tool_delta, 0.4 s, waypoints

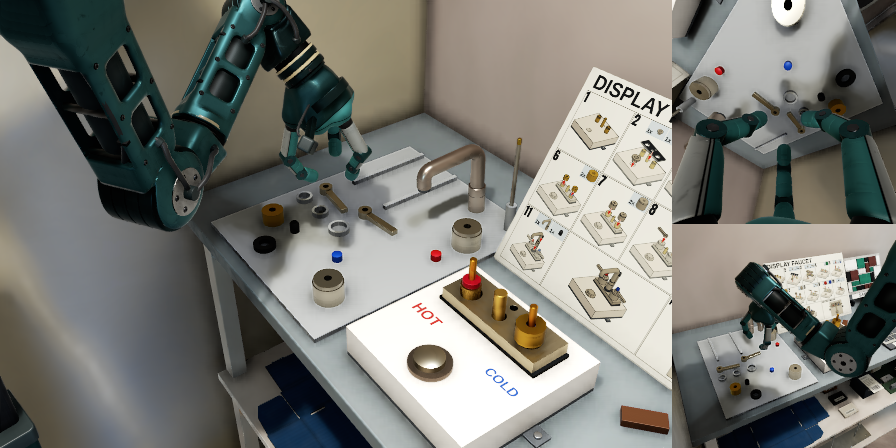R -27 549 889, 13 97 21, -80 -2 60, 46, tips 0 -31 153, 27 16 152, -27 16 152. Base. Camera 693, -2 59 80, 100 4 0

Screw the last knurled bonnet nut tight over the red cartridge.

R520601555496519458499t500500499i500500500m499500500 B500500500
